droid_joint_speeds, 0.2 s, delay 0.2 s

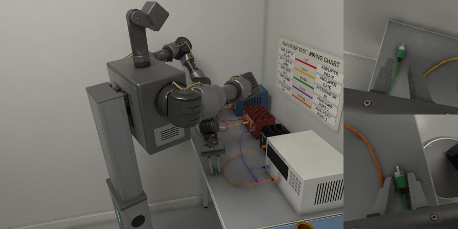R joints 83 -15 -130 104 -72 7 140, 290 -93 15, -19 -43 -88, -92 38 1, 24. L joints 96 22 -142 110 -75 -24 72, 477 394 76, 19 56 -81, 95 -32 0, 26. Torso joints 836. Base. Camera -294 -930 836, 38 81 -45, 88 -47 -11

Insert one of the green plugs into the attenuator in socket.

[0.10, -0.02, 0.07, 0.07, -0.04, 0.06, -0.03, 1.00, 0.00, 0.00, 0.00, 0.00, 0.00, 0.00, 0.00, 0.77, 0.000, 0.000, 0.000, 0.00]
